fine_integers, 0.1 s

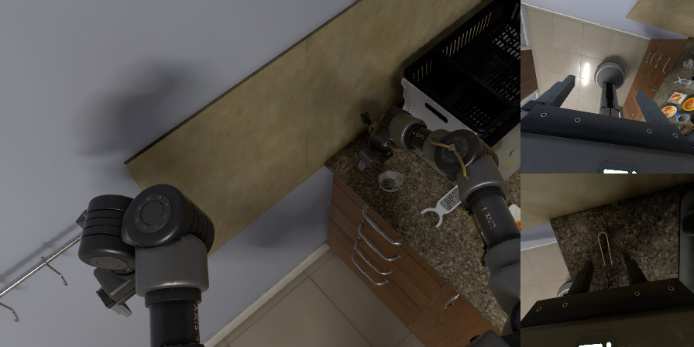R 641 -515 35, 20 -1 -98, 1 -100 1, 52. L 502 167 632, 0 0 -100, 0 -100 0, 110. Camera 184 149 1407, 41 -25 -88, -63 -77 -7
64082,-51518,3492,31190,112,3224,5202,50164,16731,63166,31404,0,33,11000

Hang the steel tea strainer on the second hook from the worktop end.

64214,-51638,2639,31161,108,3281,5202,50060,16711,63206,31403,-1,46,11000
